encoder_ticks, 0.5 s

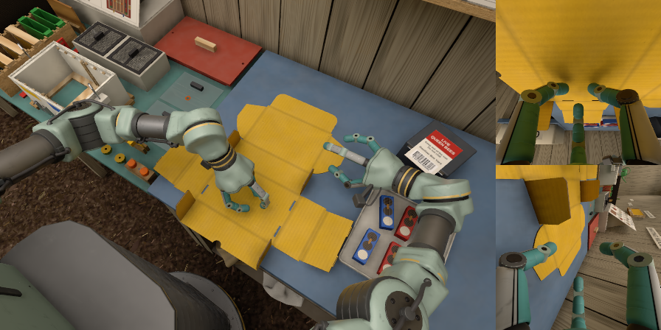R joints 69 27 -73 27 -62 93 80, 664 -173 891, 14 92 -37, 52 25 82, 74, tips 0 -45 147, 39 23 147, -39 22 147. L joints 59 17 -69 98 -137 91 77, 471 -67 833, 1 -47 -88, 85 47 -24, 34, tips 0 25 147, 22 -13 147, -22 -12 147. Torso joints 344. Base. Camera 265 -237 1524, 35 31 -88, 58 -81 -5
2831,2355,1216,2357,1340,3108,2963,74,0,-45,147,39,23,147,-39,22,147,2723,2241,1261,3158,484,3086,2918,34,0,25,147,22,-13,147,-22,-12,147,344,0,0,2048

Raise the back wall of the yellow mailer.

2843,2271,1207,2175,1335,3192,2880,74,0,-46,146,39,23,147,-39,23,147,2723,2241,1262,3158,484,3087,2919,34,0,25,146,22,-12,147,-22,-12,147,344,0,0,2048
